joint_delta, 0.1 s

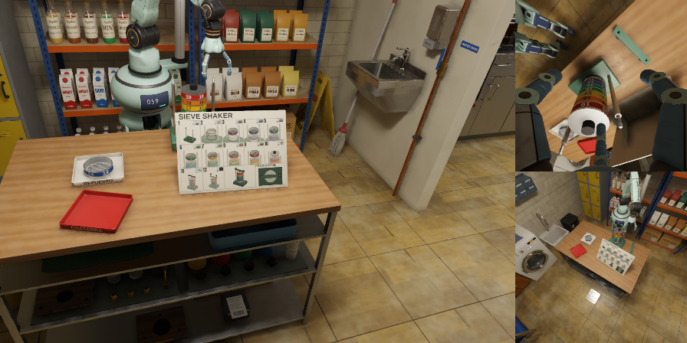R joints -20 11 106 -2 58 16, 415 151 305, 0 1 -100, 100 8 0, 124, tips 0 -70 147, 61 35 147, -60 35 146. Torso joints 309. Base. Camera 1791 -581 879, -66 49 -57, 55 83 8

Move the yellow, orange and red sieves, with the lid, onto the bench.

R560495485501525274501t500500500i500500500m499500500 B500500500
